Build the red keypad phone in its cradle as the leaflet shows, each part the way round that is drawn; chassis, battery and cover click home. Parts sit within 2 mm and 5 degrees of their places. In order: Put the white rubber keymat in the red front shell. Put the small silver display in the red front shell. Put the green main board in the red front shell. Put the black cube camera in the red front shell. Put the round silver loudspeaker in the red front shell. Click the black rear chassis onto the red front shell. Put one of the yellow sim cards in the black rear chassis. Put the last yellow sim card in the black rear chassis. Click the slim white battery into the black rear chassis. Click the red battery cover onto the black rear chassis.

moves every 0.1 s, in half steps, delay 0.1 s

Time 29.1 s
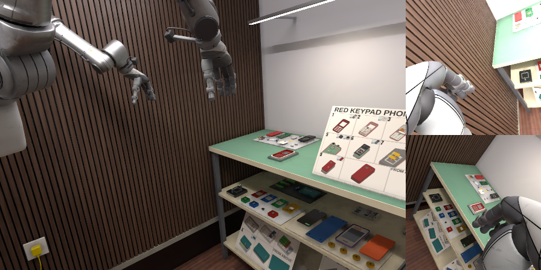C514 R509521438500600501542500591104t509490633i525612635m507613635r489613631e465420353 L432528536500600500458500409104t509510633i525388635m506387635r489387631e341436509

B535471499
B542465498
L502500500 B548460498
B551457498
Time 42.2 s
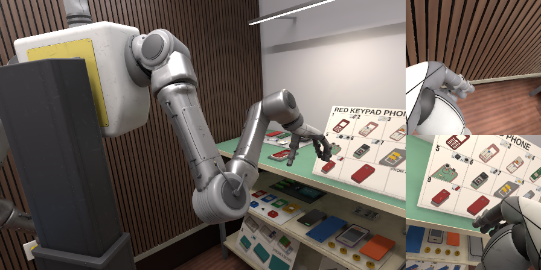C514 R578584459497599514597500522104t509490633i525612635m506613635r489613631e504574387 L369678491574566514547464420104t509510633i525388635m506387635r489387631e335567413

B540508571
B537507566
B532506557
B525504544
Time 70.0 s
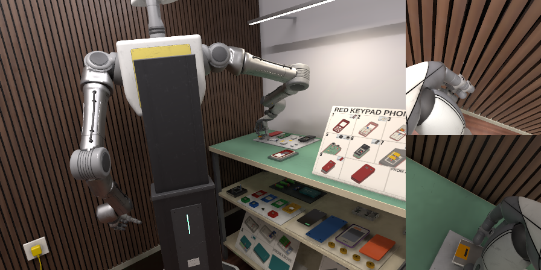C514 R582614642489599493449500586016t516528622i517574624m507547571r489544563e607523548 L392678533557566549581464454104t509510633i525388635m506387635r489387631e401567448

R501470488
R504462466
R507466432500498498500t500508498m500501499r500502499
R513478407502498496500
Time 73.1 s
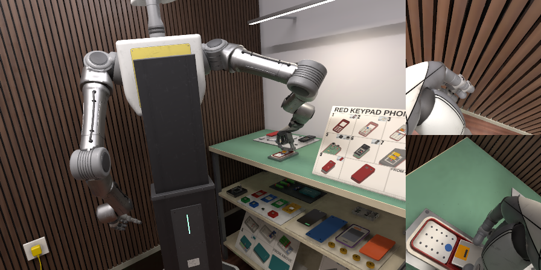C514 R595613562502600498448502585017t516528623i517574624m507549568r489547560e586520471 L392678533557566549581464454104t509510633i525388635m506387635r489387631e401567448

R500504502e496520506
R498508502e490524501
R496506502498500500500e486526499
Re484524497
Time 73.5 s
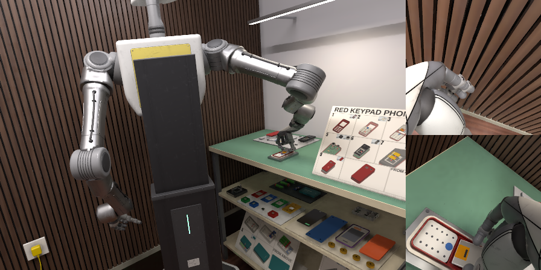C514 R595615562500600496448504585017t516528623i517574624m507549568r489547560e585523472 L392678533557566549581464454104t509510633i525388635m506387635r489387631e401567448

Re484520495
R496498502e486518495
R494498502e490512497
hold
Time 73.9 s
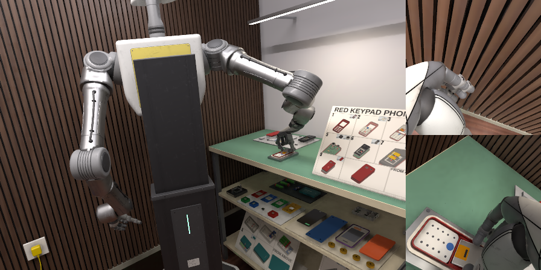C514 R595615562500600495448504585017t516528623i517574624m507549568r489547560e582528471 L392678533557566549581464454104t509510633i525388635m506387635r489387631e401567448

hold
hold
hold
Rt500504499i500496499
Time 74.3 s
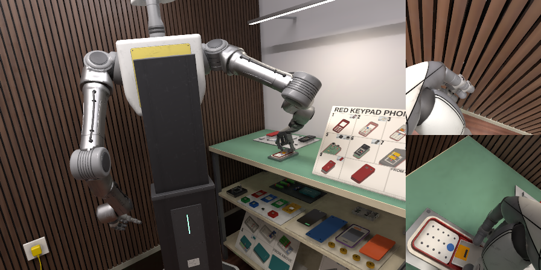C514 R595615562500600495448504585017t516528623i517574624m507549568r489547560e581529471 L392678533557566549581464454104t509510633i525388635m506387635r489387631e401567448

Rt500501500i500500501
Rt500499500i500501500
hold
Rt500498500i500502499
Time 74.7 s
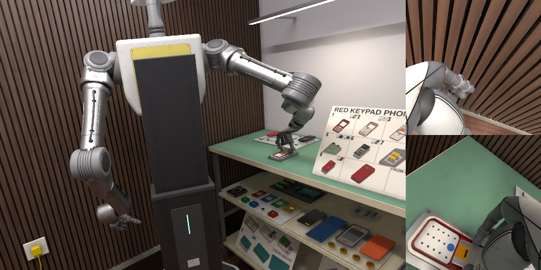C514 R595615562500600495448504585018t516527623i517574624m507549568r489547560e581528471 L392678533557566549581464454104t509510633i525388635m506387635r489387631e401567448

Rt499496500i499503500m500499504r500499503
Ri499504500m500499506r500497506
Rm500500506r500497507
Rt500499499i500502500m500500506r500499506
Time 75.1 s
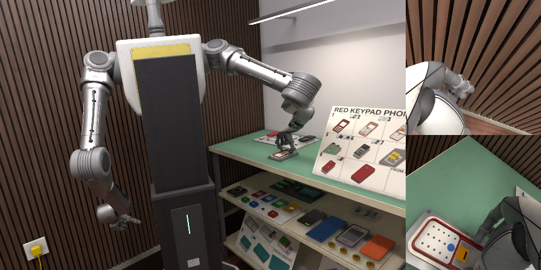C514 R595615562500600495448504585022t515524623i517577623m507547572r489545564e581528471 L392678533557566549581464454104t509510633i525388635m506387635r489387631e401567448

Rr500500504
Ri500501500m500499503r500500502
hold
Rm500500502r500499501
Rm500500502r500500502
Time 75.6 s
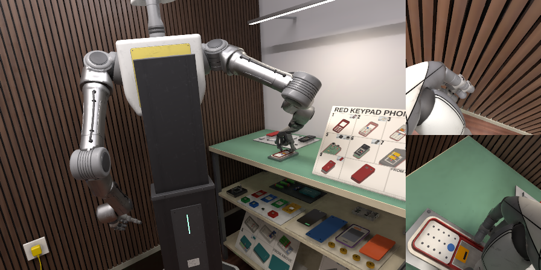C514 R595615562500600495448504585023t515523622i517579623m507547578r489544569e581528471 L392678533557566549581464454104t509510633i525388635m506387635r489387631e401567448

R496490502r500500502e494504496
R496478502m500500501e485514491
R496476502e483516491
R496486502e490510495
hold
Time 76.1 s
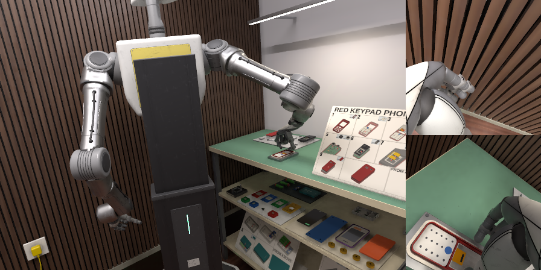C514 R594612562500600495448504585024t515523622i517579623m507547580r489544571e579531470 L392678533557566549581464454104t509510633i525388635m506387635r489387631e401567448

hold
hold
R506488525500500502500t499496500i499503500
R512476551500500504500t499495501i499505501
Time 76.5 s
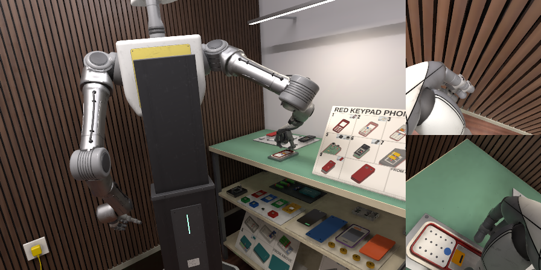C514 R594611562500600495448504585024t515523622i517579623m507547580r489544571e579531470 L392678533557566549581464454104t509510633i525388635m506387635r489387631e401567448

R521476578500500506500
R525484592500500506500
R527492600497500508500
R527494600497500508500
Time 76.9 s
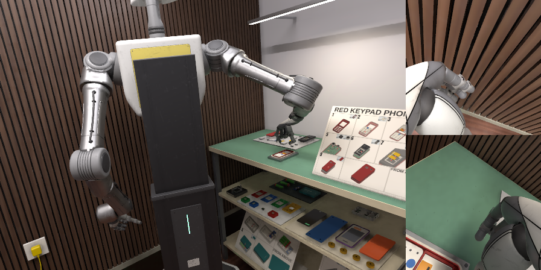C514 R599607576496600495448502585031t514519623i516583624m507547580r489544571e587533481 L392678533557566549581464454104t509510633i525388635m506387635r489387631e401567448

R527494600499500508500
R529494602499500508500
R529496600500500506500
R529494602500502506500
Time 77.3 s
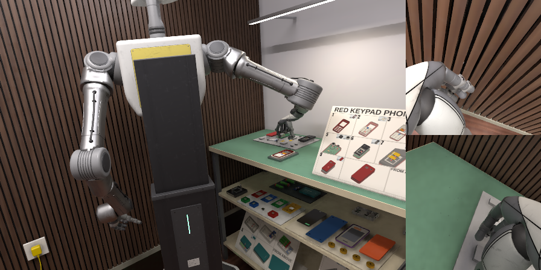C514 R605607597489599493447500585031t514518623i516584624m507547580r489544571e596537502 L392678533557566549581464454104t509510633i525388635m506387635r489387631e401567448

R529498600500502506500
R529500600500500506500
R527506600500500506500
R525510600500500506500
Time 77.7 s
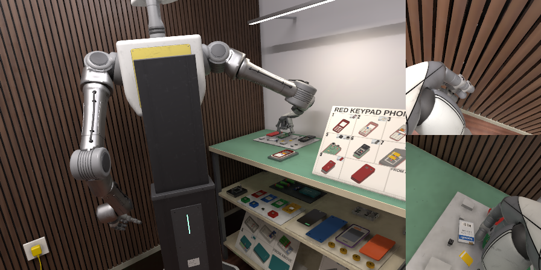C514 R611607618483598492448498585031t514518623i516584624m507547580r489544571e600540525 L392678533557566549581464454104t509510633i525388635m506387635r489387631e401567448

R525516596500500506500
R524520586500500504500
R514526557500500502500
R504528524
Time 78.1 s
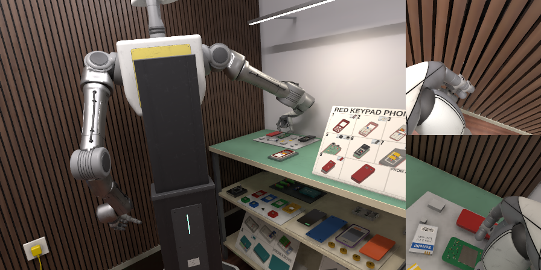C514 R617610638477597492448495585031t514518623i516584624m507547580r489544571e597541552 L392678533557566549581464454104t509510633i525388635m506387635r489387631e401567448

R500518504
hold
hold
hold
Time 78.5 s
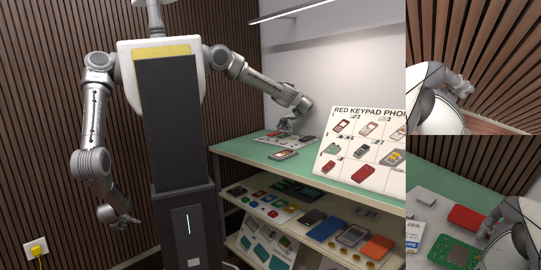C514 R617614642477597491448495585031t514518623i516584624m507547580r489544571e595542559 L392678533557566549581464454104t509510633i525388635m506387635r489387631e401567448

hold
hold
R498498496
hold
R498498496
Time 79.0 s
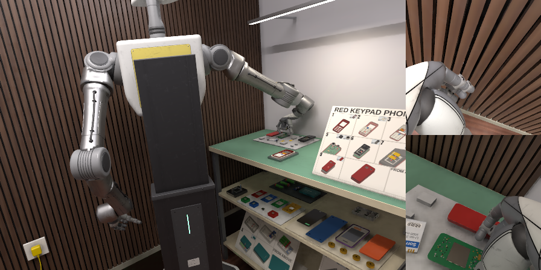C514 R617614641478597492448495585031t514518623i516584624m507547580r489544571e595542559 L392678533557566549581464454104t509510633i525388635m506387635r489387631e401567448

hold
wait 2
R498502498500502500500
R498506496
R498508496
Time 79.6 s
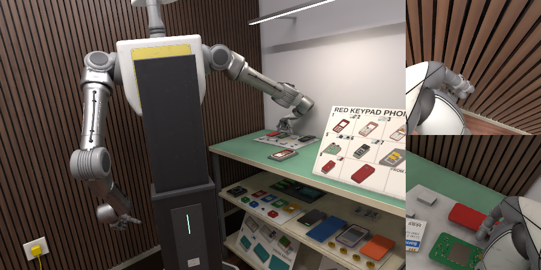C514 R617615641478597492449495586031t514518623i516584624m507547580r489544571e595543558 L392678533557566549581464454104t509510633i525388635m506387635r489387631e401567448

R498506500
R498502500
hold
hold
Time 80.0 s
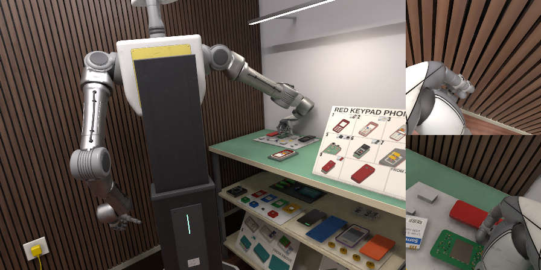C514 R617617641478597492449495586031t514518623i516584624m507547580r489544571e595543559 L392678533557566549581464454104t509510633i525388635m506387635r489387631e401567448

hold
R498498500
R500500500t500502499i500498499
Rt501505499i501495499
R498498500
Ri501496500
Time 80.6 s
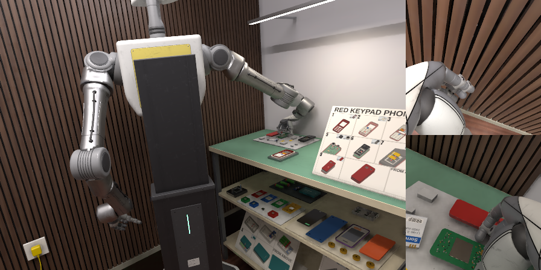C514 R618617641478597492449495586028t515520622i516582624m507547580r489544571e594543560 L392678533557566549581464454104t509510633i525388635m506387635r489387631e401567448

Ri500495500
Ri500496500
Rt500499500i500499500
R498494498t500502500i500498499m500500499r500500499
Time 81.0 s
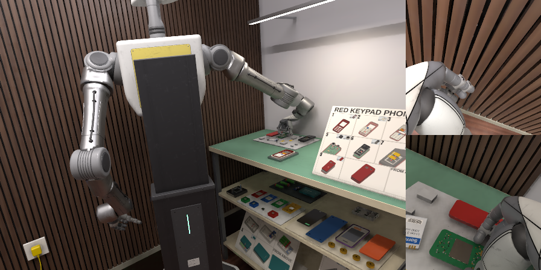C514 R617617641478597492449495586023t515523622i517577624m507547580r489544571e594543560 L392678533557566549581464454104t509510633i525388635m506387635r489387631e401567448

R498488498t500503500i500497499m500500496r500500497
R498484500t500504500i500496499
R498486498m500500497r500500497
R498490498m500500497r500500497
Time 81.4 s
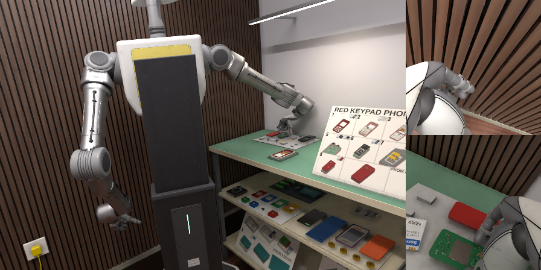C514 R617615641478597492449495586022t515523622i517576623m507547577r489544569e595543559 L392678533557566549581464454104t509510633i525388635m506387635r489387631e401567448

hold
Rr500501498
Rt500503499
R496496496
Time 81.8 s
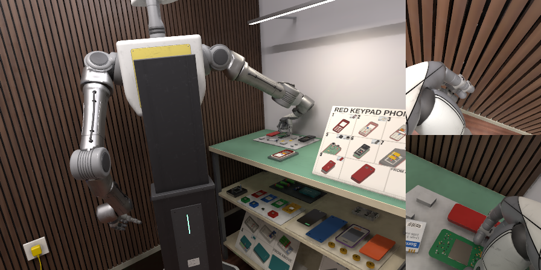C514 R618614641478597492449495586021t515524622i517575623m507547574r489544566e595542558 L392678533557566549581464454104t509510633i525388635m506387635r489387631e401567448

R492492477
R485486455500498498500
R478486436500498496500
R477488428500500496500
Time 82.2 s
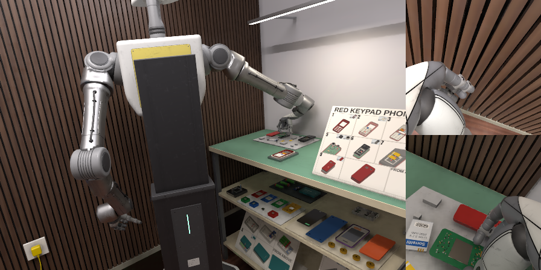C514 R616613637478597491448496585021t515524622i517575623m507547574r489545565e597543551 L392678533557566549581464454104t509510633i525388635m506387635r489387631e401567448

R475494426t500502500i500498500
R473496426500500498500t500501501i500502501m500500506r500499506
R471498426500500496500
R471500426m500500506r500499505
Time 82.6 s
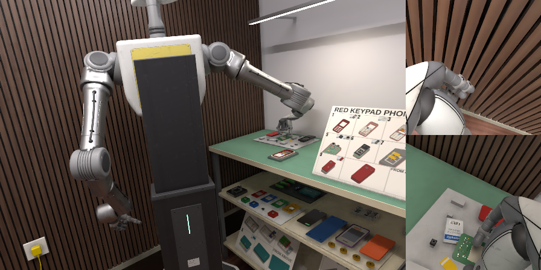C514 R611612622481598492448497585017t516527622i518572623m507547575r489544566e598543531 L392678533557566549581464454104t509510633i525388635m506387635r489387631e401567448

R473500426498500498500
R475496426498500498500m500500501e495482425
R473496426498498498500
R475498426498498496500
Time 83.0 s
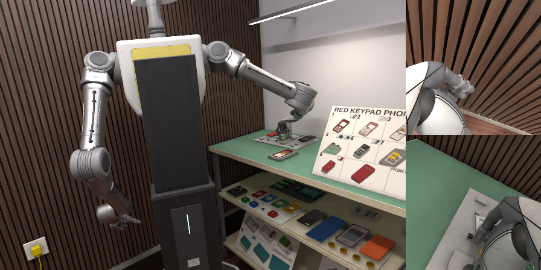C514 R606611607484598491448499586018t516527623i518575624m507547581r489543571e597540513 L392678533557566549581464454104t509510633i525388635m506387635r489387631e401567448

R475500428
R475500426498500498500
R477498428500500496500
R479496430
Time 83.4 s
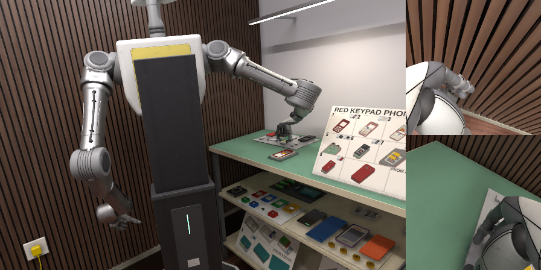C514 R601611591487599490448501585018t516527623i518575624m507547580r489543571e594537498 L392678533557566549581464454104t509510633i525388635m506387635r489387631e401567448

R477496430498500498500
R475498432498500498500
R475500432498498496500
R475502430498498496500
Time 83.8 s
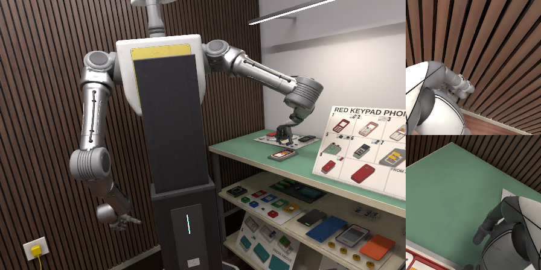C514 R597611576490599490448503585018t516527623i518575624m507547580r489543571e589533484 L392678533557566549581464454104t509510633i525388635m506387635r489387631e401567448

R475502432498500496500
R476502440e459498451
R483508461498500498500e460516467
R489514481e471524486
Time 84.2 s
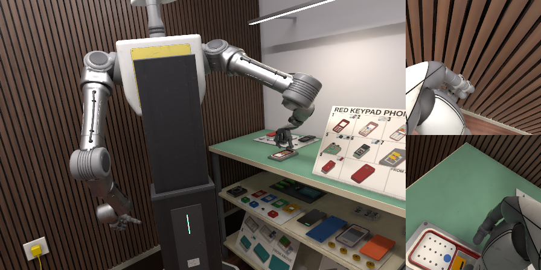C514 R592611562493599490448505585018t516527623i518575624m507547580r489543571e581530472 L392678533557566549581464454104t509510633i525388635m506387635r489387631e401567448

Re486518499
hold
hold
hold
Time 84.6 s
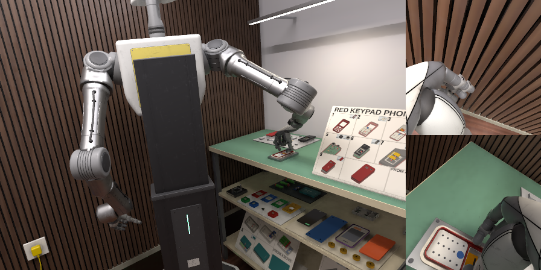C514 R591613560493599489448506585018t516527623i518575624m507547580r489543571e577534470 L392678533557566549581464454104t509510633i525388635m506387635r489387631e401567448

hold
hold
hold
R498500504
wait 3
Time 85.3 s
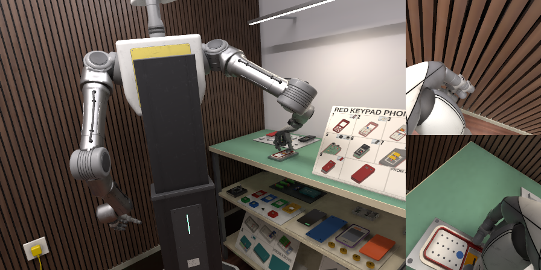C514 R591613560493599489448506585018t516527623i518575624m507547580r489543571e577534471 L392678533557566549581464454104t509510633i525388635m506387635r489387631e401567448

R501480510500504500500t501504500i500497500
R506466523500510502500t501506500i500495500
R517466543500522506500
R524476562499532508500t500503499i500497499
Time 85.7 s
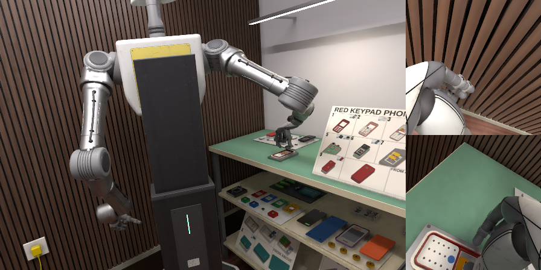C514 R592609563492599490452505588012t516531623i518571624m507547580r489543571e578533471 L392678533557566549581464454104t509510633i525388635m506387635r489387631e401567448

R529484572499536508500t501510497i502490496m500500497r500500498
R531488572499536508500t500502500i500499500m499500500r499500500
R531492568501538508500t501506499i501495499m500500498r500500499
R531494566503538508500t499496501i499504502m500500502r500500501
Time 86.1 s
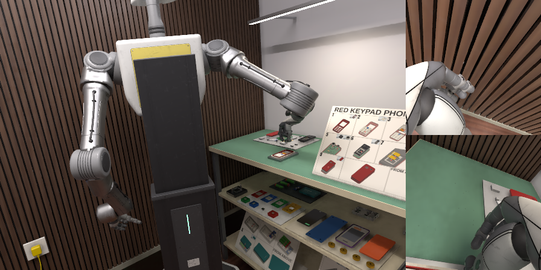C514 R599606578483598492476503597003t518537621i519566622m507547579r489543571e582537478 L392678533557566549581464454104t509510633i525388635m506387635r489387631e401567448

R527494566504538506500m500500501
R527492568504538506500
R527492568504536506500
R529494568504536506500
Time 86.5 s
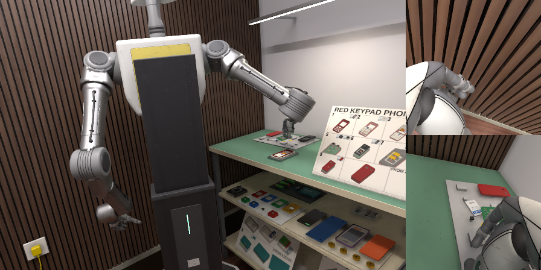C514 R605605592475597500503501600008t517534622i518569623m507547580r489543571e583544487 L392678533557566549581464454104t509510633i525388635m506387635r489387631e401567448

R529498568504538506500
R529500568506538506500t500499500
R527500568506538504500
R525502566506538504500
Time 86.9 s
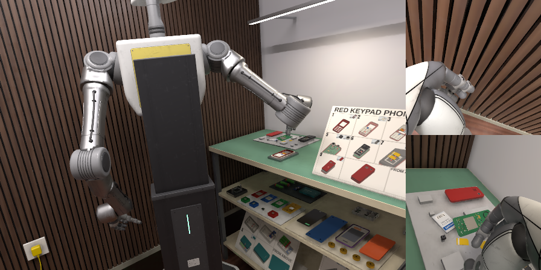C514 R612604606471595510529499596008t517533622i518569623m507547580r489543571e582552497 L392678533557566549581464454104t509510633i525388635m506387635r489387631e401567448

R525504566508538505500e472554558
R527504566508536505500e469554564
R527504566506536502500
R525506566506538502500
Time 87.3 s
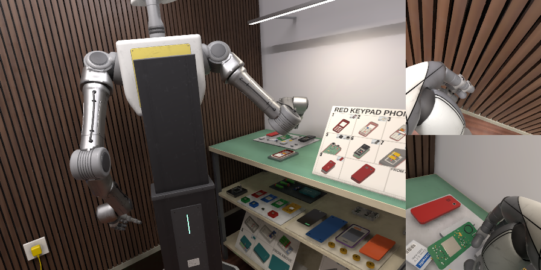C514 R618605620470593522553497585009t517533622i518569623m507547580r489543571e578561509 L392678533557566549581464454104t509510633i525388635m506387635r489387631e401567448

R523508566508536503500
R522510560508532501500
R515518539504524498500
R505524520502514498500
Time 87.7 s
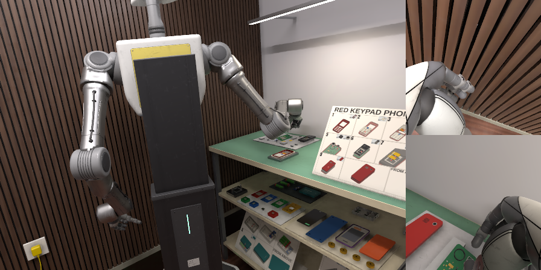C514 R624607634475591533572495570009t517533622i518569623m507547580r489543571e572570523 L392678533557566549581464454104t509510633i525388635m506387635r489387631e401567448

R500518506
hold
hold
hold
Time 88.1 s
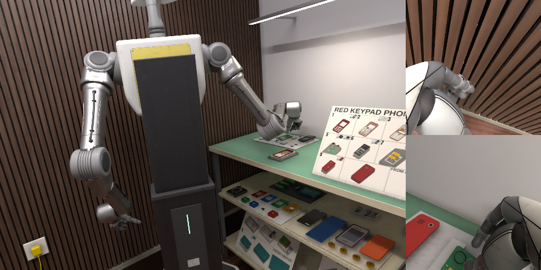C514 R625610635476591534574494567009t517533622i518569623m507547580r489543571e569572527 L392678533557566549581464454104t509510633i525388635m506387635r489387631e401567448

hold
hold
R498498498
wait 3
R498506506
R497514514502500500500
